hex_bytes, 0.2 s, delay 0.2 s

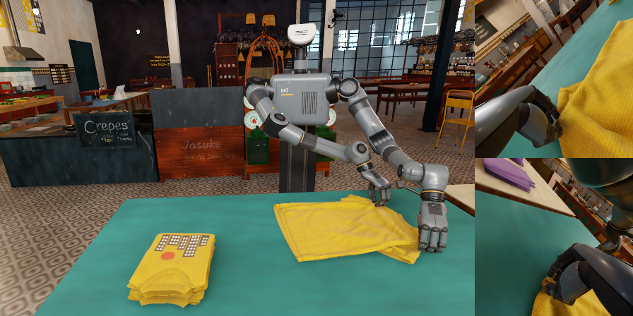R 557 545 1010, 1 100 0, 58 0 -82, 11, tips 17 34 123, 25 61 125, 6 61 125, -14 60 121. L 559 545 722, -1 100 -1, 36 1 93, 11, tips 17 -34 123, 25 -61 124, 6 -61 124, -14 -62 121. Base. Camera 1367, -1 32 95, 100 3 0

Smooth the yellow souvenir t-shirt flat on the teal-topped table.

7FD7DB7F48008008009C38007967FF80A86D7FF80086A8007F68728017FA7E180180080080097E8008687FF80A7988028007978027F6799800800800800
